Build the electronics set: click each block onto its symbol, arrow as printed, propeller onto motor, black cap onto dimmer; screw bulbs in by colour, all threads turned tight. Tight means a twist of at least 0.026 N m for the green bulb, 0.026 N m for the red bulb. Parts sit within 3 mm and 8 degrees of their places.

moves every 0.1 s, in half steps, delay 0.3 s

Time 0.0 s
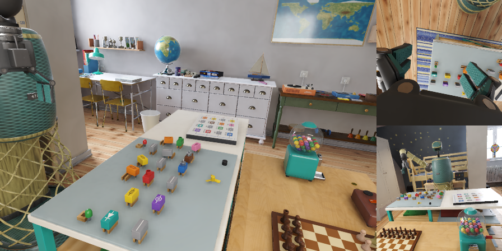C521 R403544369499600501544500590112e288455352

hold
R500500500 B500500502
B500500508
B500500516
B500500524
R503498503 B500500532
B500500540
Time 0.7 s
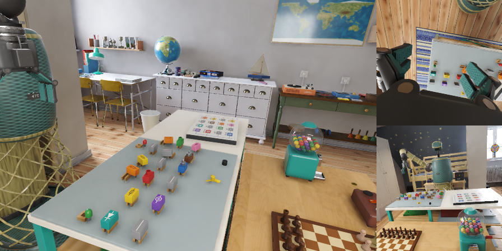C521 R405544371500600501543500590112e290455352

R503500503 B500500547
B500500554
R501500504 B500500559
B500500565
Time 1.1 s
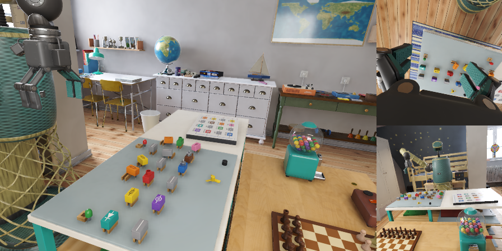C521 R419544384499600501533500594112e304455353

B500500570
B500500574
B500500577
B500500579
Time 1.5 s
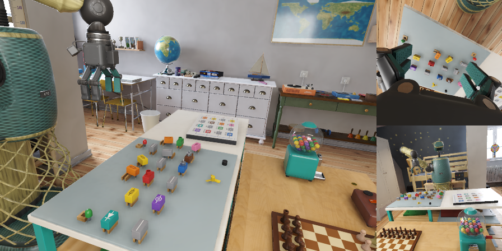C521 R440544412499600500515500599112e332455359

B500500582
B500500583
B500500583
R499498503 B500500582
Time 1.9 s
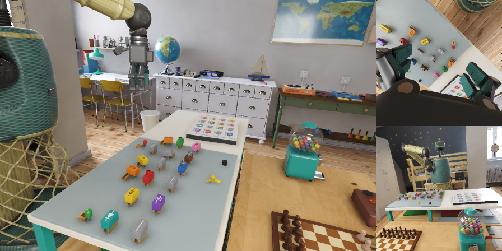C521 R459544450499600500491500600112e365455374

R499498503 B500500581
B500500579
B500500576
B500500573
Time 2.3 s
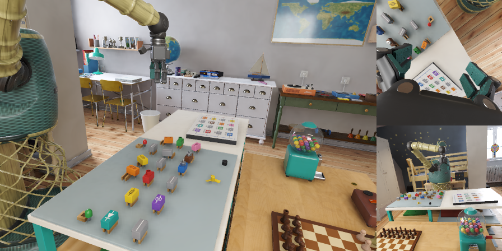C521 R469544501499600500464500593112e403455405

B500500568
B500500562
R499500498 B500500557
B500500551
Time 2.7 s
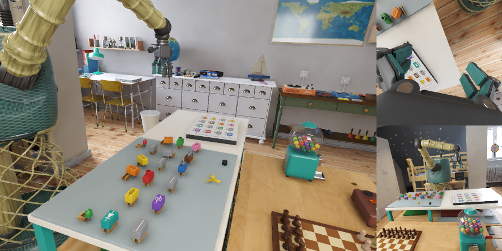C521 R466544542499600500444500583112e423455434

B500500544
R499498498 B500500537
B500500529
B500500521
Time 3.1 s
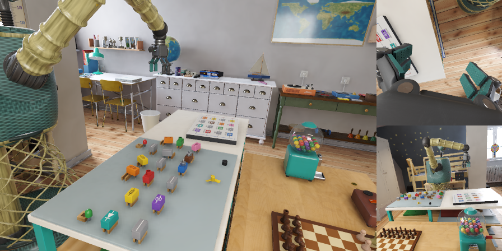C521 R459544570499600499432500573112e433455456

R499500498 B500500513
hold
B504500501
R499498498 B512500500
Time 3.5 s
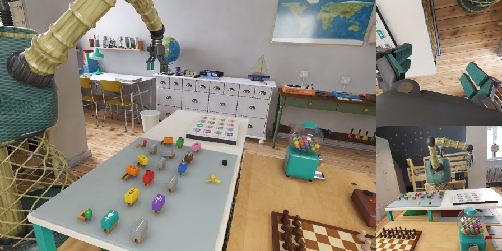C521 R454544581499600499427500569112e436455465

B521500499
B529500499
B537500500
B544500500
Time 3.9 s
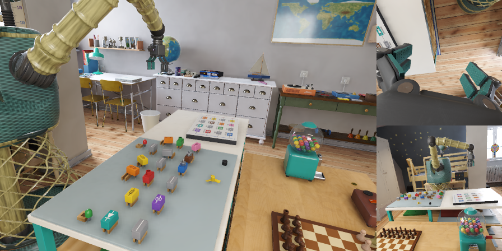C521 R456544583500600500427500568112e438455468

R501502504 B551500500
B557500500
B561500500
B565500499
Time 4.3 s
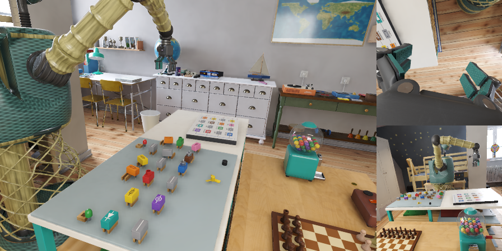C521 R470544598499600500427500568112e453455483

B568500500
B570500500
B571500500
B571500500
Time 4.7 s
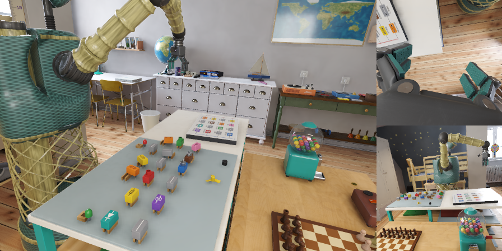C521 R487544616499600500427500568112e467455498

B569500500
B565500500
B562500500
B558500500
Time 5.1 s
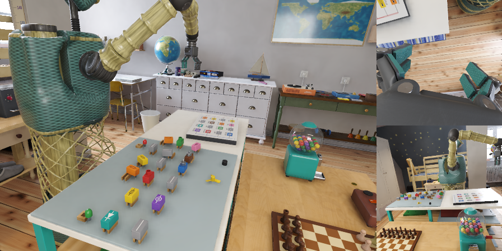C521 R508544638499600500427500568112e488455521

B552500500
B545500500
B538500500
B530500500
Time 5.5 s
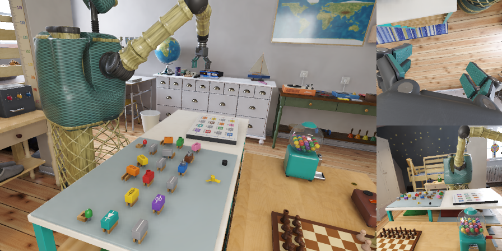C521 R526544658499600500427500568112e506455540

B522500500
B514500500
hold
B500500496
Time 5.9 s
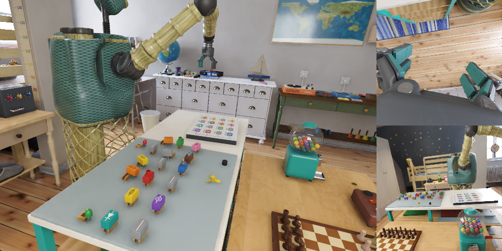C521 R537544669499600499427500568112e520455554

B499500489
B500500482
B500500475
R501500497 B500500469
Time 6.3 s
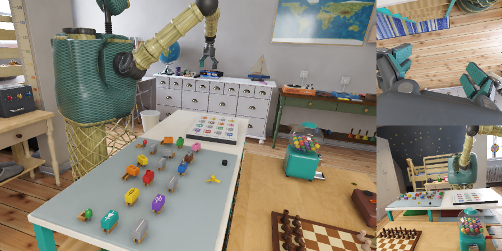C521 R538544669499600500428500569112e520455555

B500500462
B499500455
B499500450
B500500445
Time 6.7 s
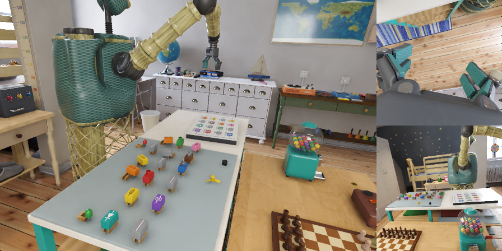C521 R544544655499600500433500575112e517455544

B500500439
R499500498 B500500434
B500500430
B500500426
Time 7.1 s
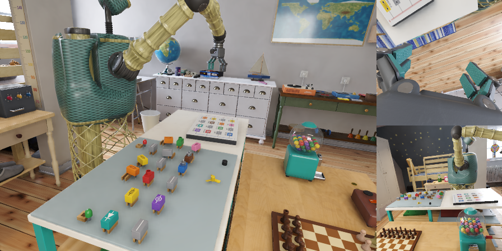C521 R551544622499600500448500585112e503455516

B500500423
B500500420
B500500418
B500500417
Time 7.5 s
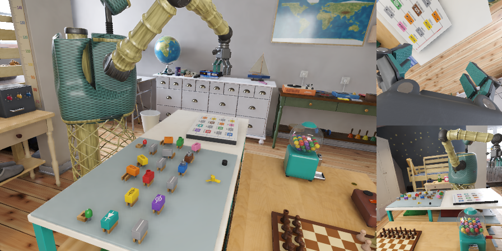C521 R551544581499600500468500595112e481455488

B500500416
B500500416
R498498501 B500500416
B500500417
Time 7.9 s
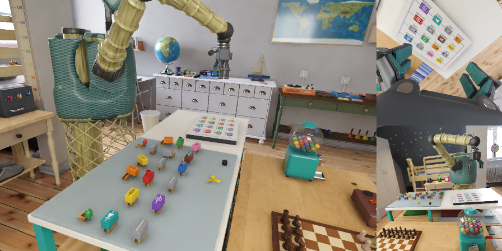C521 R541544536499600500493500600112e450455463

B500500418
B500500420
B500500423
B500500427
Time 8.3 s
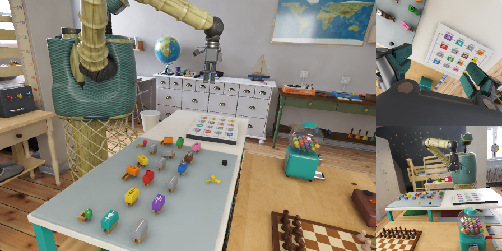C521 R523544499499600501515499599112e423455450

B500500430
B500500435
B500500440
R503500503 B500500445
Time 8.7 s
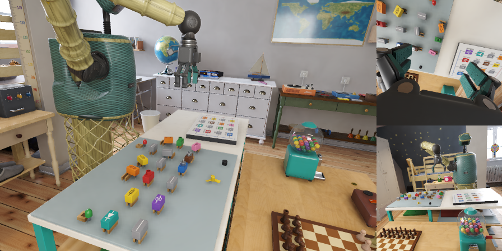C521 R496544467500600501537499593112e387455442

B500500450
B500500456
B500500462
B500500469
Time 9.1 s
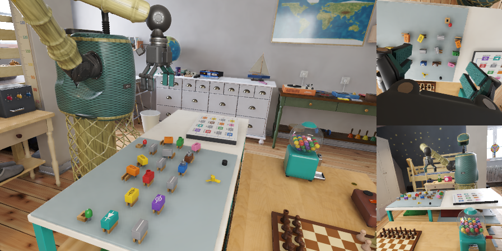C521 R468544445500600501555500584112e352455442

R503498503 B500500476
B500500483
R505500503 B500500490
R503500501
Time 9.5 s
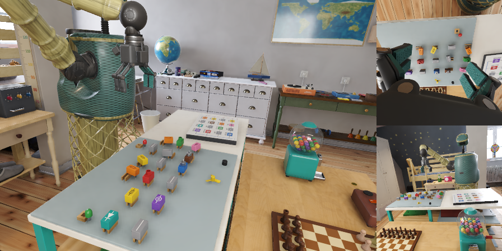C521 R454544436500600501562499578112e339455444

hold
hold
R504514499500502500500
R509534495500504500500
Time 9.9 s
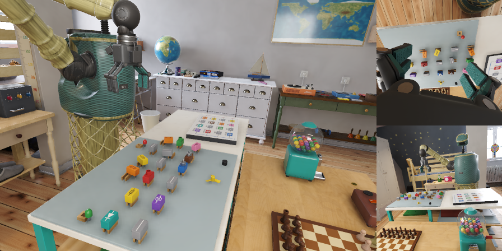C521 R450544434500600501564500577112e335455445

R517564488500506500500
R522586485500506500460e540524479
R524598482500506500460e546530473
R524602482499508498460e551530475
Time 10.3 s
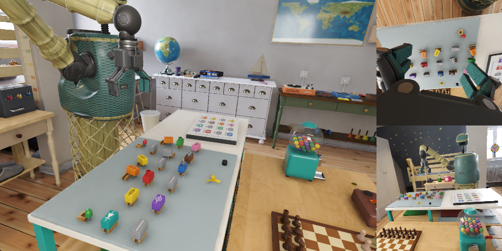C521 R452552433500600501566500575112e339456444

R526602483497508499460e553532477
R524600484497508499468e554536479
R522590485499508498500e549532482
R519574486499508498500e544528486
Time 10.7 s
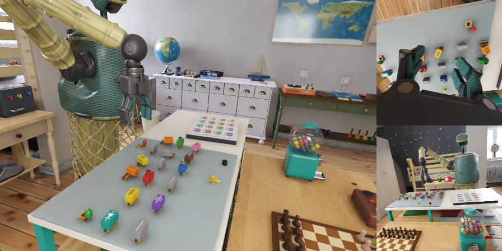C521 R458574429499600501570500571072e350463438

R512552492e531520490
R508530498500504500500e517512495
R504512499
hold
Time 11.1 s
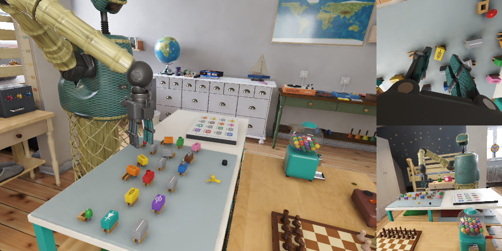C521 R461589426500600500573500568044e358468436

hold
hold
hold
hold
R498498501
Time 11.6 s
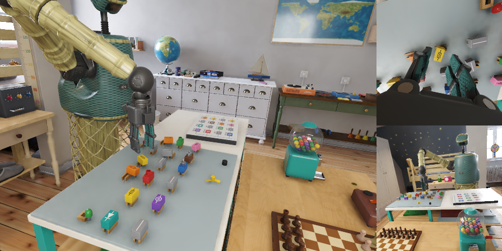C521 R462592426500600500574500567044e361470435

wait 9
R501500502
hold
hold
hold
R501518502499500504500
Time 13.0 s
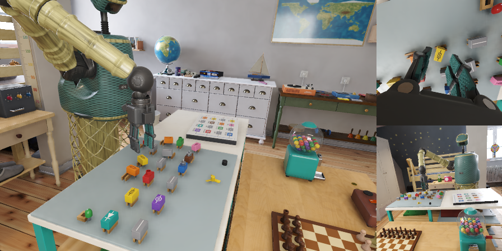C521 R462592426500600500574500567044e360469435

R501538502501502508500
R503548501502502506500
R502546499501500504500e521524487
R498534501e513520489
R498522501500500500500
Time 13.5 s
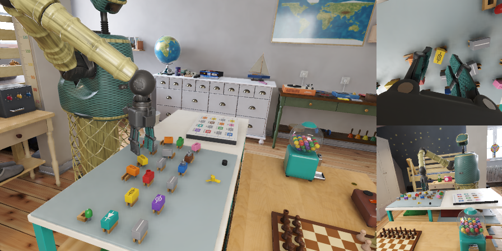C521 R462596426497600501575502567044e364470435

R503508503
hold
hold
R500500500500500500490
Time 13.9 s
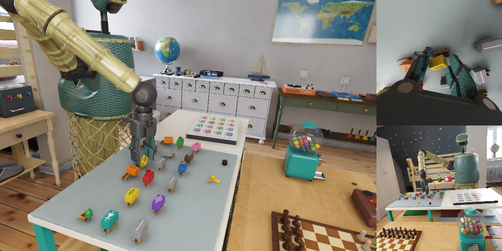C521 R462604426495600501575503566044e368474433

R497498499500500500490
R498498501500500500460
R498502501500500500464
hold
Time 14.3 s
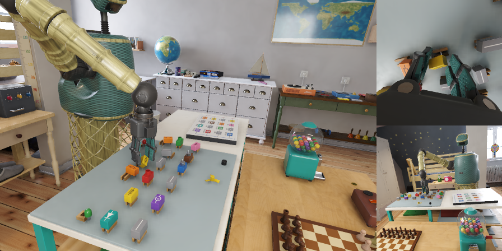C521 R462604426495600501575503566040e368474433

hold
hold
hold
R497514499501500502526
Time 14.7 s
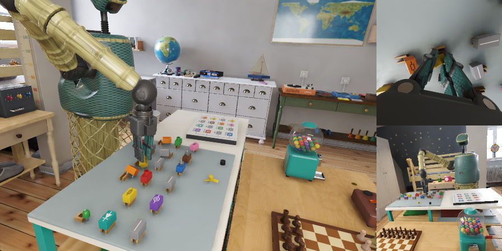C521 R462602426496600501575503566018e367474433

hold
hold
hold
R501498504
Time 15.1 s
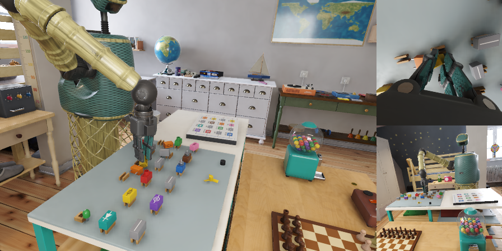C521 R462602426496600501575503566018e367474433

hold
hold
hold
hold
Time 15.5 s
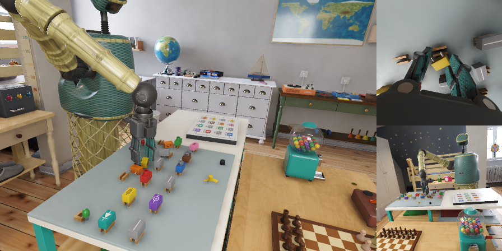C521 R462604426495600501575503566044e368474433

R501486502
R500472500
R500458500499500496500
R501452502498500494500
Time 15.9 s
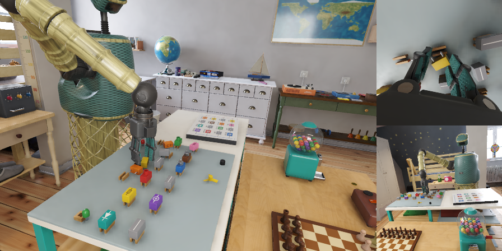C521 R462604426495600501575503566044e368474433

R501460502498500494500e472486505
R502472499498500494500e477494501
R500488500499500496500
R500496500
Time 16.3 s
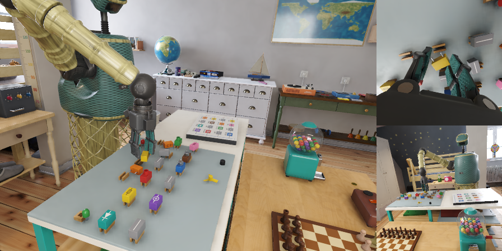C521 R462595426498600500575501567044e363470435

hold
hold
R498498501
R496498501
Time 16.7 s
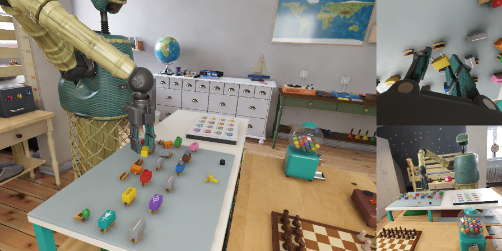C521 R462592426500600500575500566044e361469435

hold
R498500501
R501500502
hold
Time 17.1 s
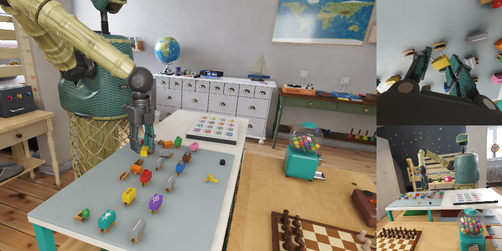C521 R461592426500600500575500567044e360469435

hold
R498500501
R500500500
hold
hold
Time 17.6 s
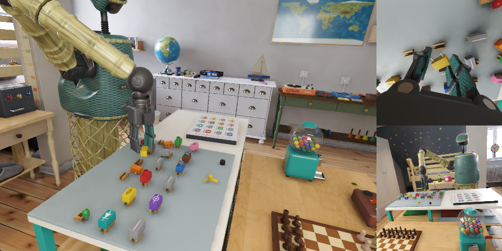C521 R462592426500600500575500567044e361469435

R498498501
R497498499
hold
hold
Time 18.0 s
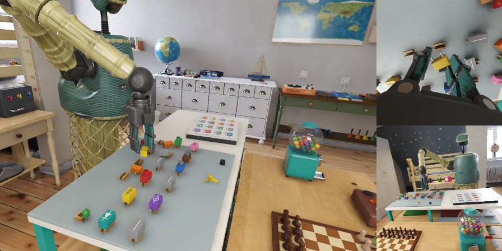C521 R462592426500600500575500567044e361469435

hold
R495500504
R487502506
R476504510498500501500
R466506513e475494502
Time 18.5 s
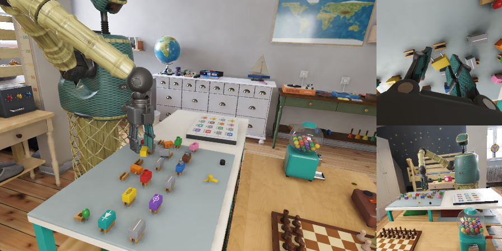C521 R461592426500600500575500567044e360469435

R459510515496500501500e468494500
R452514515
R451520518496500501500
R453524517496500499500
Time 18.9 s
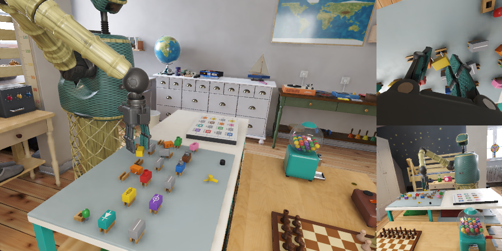C521 R456593428500600499575501567044e357468435

R461526515
R468528510498500501500
R478526505e497506497
R487522504e501510496
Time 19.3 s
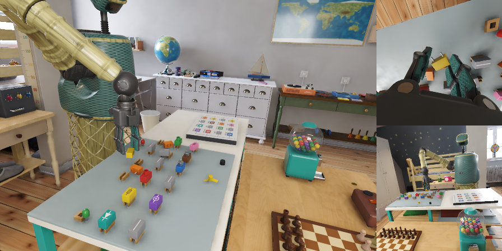C521 R446598431500600496575503566044e351466436

R495516504e505508496
R501512502e507506496
R502510499
R500508500
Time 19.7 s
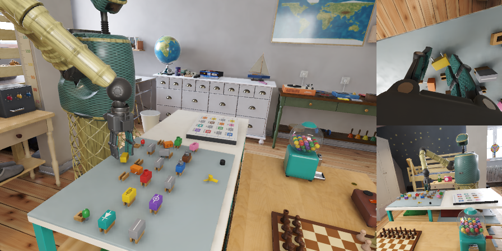C521 R440604433500600495575504566044e350467435

hold
R503500501
hold
R501500502
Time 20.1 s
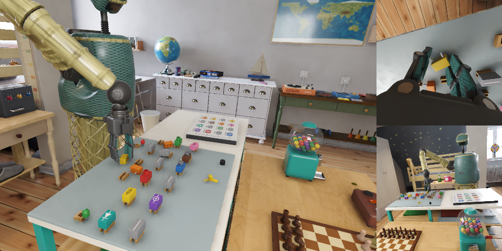C521 R441606433500600495575504566044e351468435

hold
hold
hold
hold
R499498503
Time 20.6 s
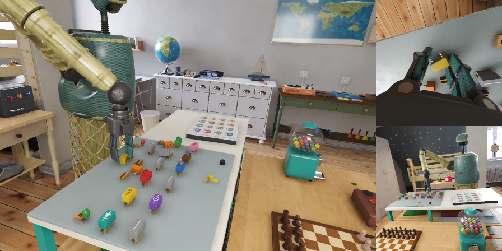C521 R441606433500600495575504566044e351468435

R498498501
hold
hold
R501500502498500501516
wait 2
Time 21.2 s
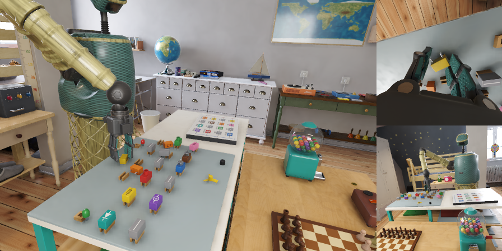C521 R440606433500600495575504566044e351468435

R500500500
hold
hold
hold
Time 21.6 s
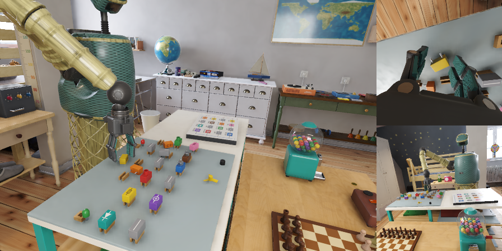C521 R440606433500600494575504566060e351467435

hold
R500492500
R500484500
R501480502
R501482502503498501500
R501482502506494506500
